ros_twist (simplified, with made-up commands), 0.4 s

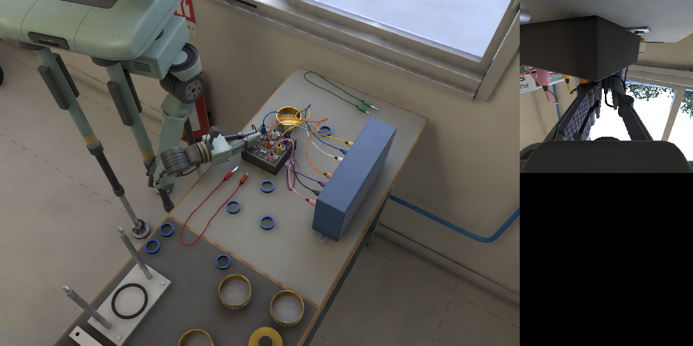R 506 -124 970, 70 70 -12, -71 70 -2, 12. Base. Camera 808 -895 1963, -20 54 -82, 95 31 -3

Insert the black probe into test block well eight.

twist: {linear: {x: 0.000, y: -0.001, z: 0.001}, angular: {x: 0.00, y: 0.00, z: -0.02}}
gripper: {position: 0.022}
cmd_vel: {linear: {x: 0.000, y: 0.000}, angular: {z: 0.000}}
